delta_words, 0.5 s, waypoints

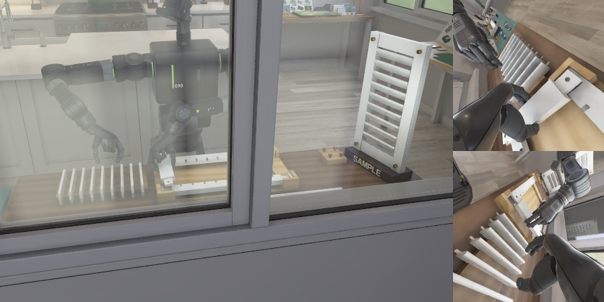R -427 746 1415, 6 91 -42, 99 0 15, 56, tips 15 11 124, 24 82 126, 6 82 126, -10 40 66, -21 39 59. L -225 798 1462, 21 95 -21, 96 -16 22, 43, tips 15 -18 124, 24 -76 125, 6 -76 125, -10 -43 56, -22 -42 51. Base. Camera 1653, 1 45 89, 100 -1 0

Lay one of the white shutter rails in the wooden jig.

R left 1 close 1t500500500i500500500m500500500r500501499l500500500 L left 2 down 8 tipaway 0 close 14t503458485i498523494m499522492r500500500l500500500 B500500500
